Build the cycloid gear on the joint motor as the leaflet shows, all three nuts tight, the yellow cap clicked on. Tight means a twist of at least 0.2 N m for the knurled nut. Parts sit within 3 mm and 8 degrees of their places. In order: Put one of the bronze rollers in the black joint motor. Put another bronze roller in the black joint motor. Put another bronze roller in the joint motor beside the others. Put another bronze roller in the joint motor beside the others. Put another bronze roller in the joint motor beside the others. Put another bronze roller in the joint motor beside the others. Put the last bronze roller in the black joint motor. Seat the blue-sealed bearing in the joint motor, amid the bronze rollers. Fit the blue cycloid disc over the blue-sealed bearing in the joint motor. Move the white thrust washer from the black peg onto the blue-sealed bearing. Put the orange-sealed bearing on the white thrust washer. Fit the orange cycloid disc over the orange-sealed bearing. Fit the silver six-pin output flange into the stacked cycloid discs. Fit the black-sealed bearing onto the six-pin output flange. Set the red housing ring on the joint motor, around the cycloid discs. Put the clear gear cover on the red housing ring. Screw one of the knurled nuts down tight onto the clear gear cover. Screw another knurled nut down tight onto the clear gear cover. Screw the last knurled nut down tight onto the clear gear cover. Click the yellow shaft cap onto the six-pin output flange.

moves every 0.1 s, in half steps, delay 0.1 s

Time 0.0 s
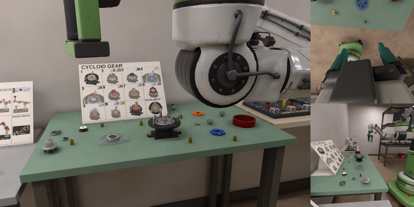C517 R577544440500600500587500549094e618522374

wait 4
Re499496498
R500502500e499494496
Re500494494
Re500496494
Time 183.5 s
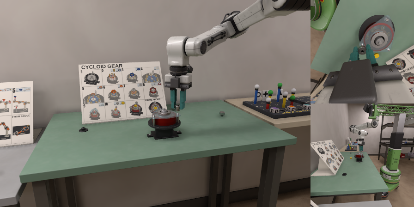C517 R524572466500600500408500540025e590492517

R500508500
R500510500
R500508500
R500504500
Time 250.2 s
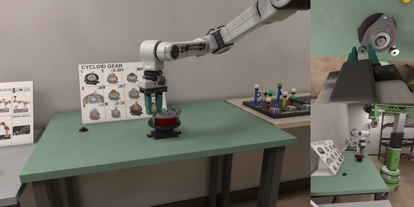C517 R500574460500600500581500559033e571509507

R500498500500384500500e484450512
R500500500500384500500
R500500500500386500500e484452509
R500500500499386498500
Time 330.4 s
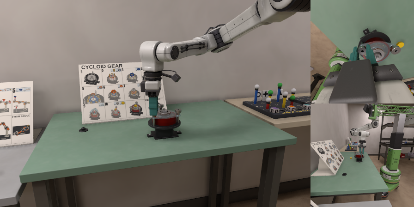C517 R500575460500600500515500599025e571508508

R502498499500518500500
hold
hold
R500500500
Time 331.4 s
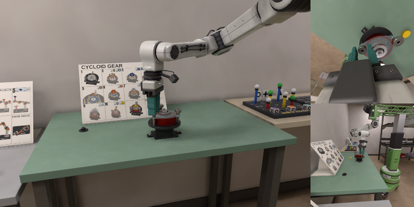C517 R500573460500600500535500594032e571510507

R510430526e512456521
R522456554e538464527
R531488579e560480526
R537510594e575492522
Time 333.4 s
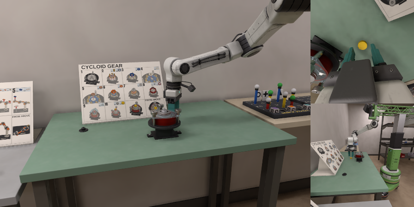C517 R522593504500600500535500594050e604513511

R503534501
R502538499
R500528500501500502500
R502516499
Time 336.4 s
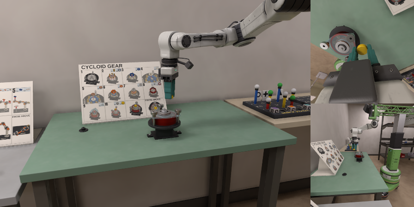C517 R515566486500600500535500594031e598502516

R471504416
R480514445
R489524469
R497518490
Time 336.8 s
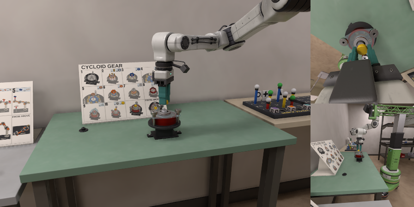C517 R510568471500600500535500593031e586506513

R500506496
hold
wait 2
R500502500
R502506499
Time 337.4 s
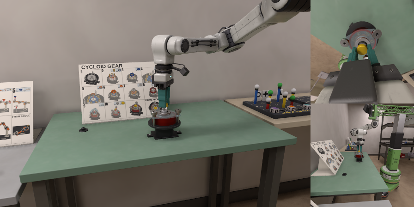C517 R510570470500600500535500594031e585508512

R502508499
R500508500
R500508500
R500508500
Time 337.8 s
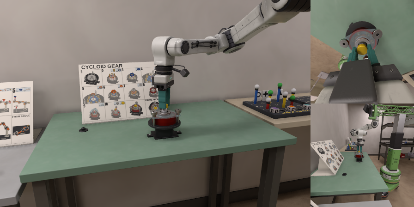C517 R510571470500600500535500594031e585508512

R500508500
R500508500
hold
hold
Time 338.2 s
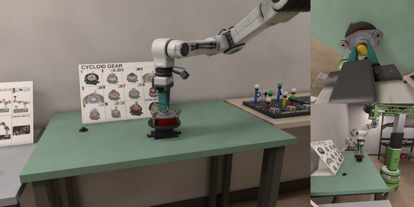C517 R510573470500600500535500594031e585509511

hold
R501502497
R501506497
R502508499
R502510499
R502512499
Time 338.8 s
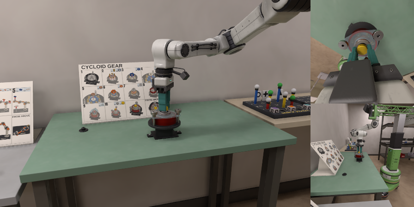C517 R510573470500600500535500594031e585510511

hold
hold
R501506497
R501502497
R501498497
R499494498
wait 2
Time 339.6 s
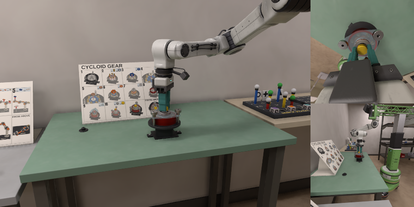C517 R510573470500600500535500594031e585510511

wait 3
R499498498
R499500498500500500510
R499500498500500500509
hold
hold
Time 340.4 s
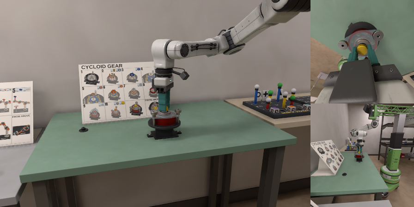C517 R510574470500600500535500594033e585510511

hold
hold
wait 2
R503476501e499482507
R504452500500500500530e500472512
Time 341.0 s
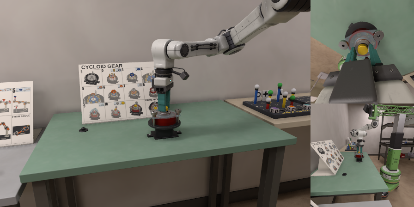C517 R510574470500600500535500594040e585510511

R519438494e508468514
R535440485
R540452485
R533468488
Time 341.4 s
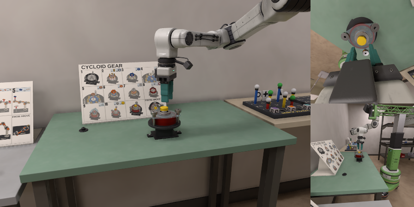C517 R514562468500600500535500594040e587504514

R519486494
hold
hold
hold
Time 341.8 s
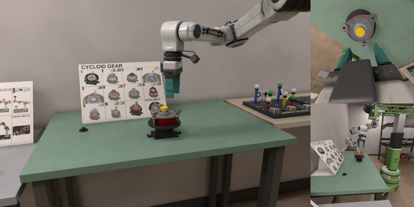C517 R518558467500600500535500594070e590503515

R499498498
hold
hold
hold
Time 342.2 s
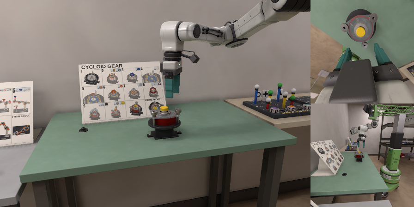C517 R518558466500600500535500594070e589503515

hold
hold
hold
hold
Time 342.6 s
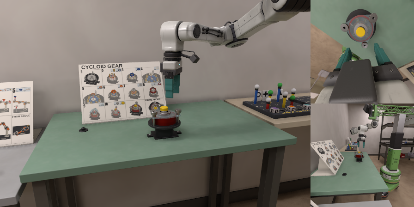C517 R518558466500600500535500594070e589503515

hold
hold
hold
hold
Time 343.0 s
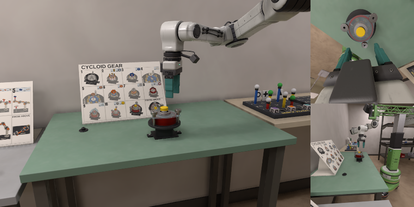C517 R518558466500600500535500594070e589503515

done
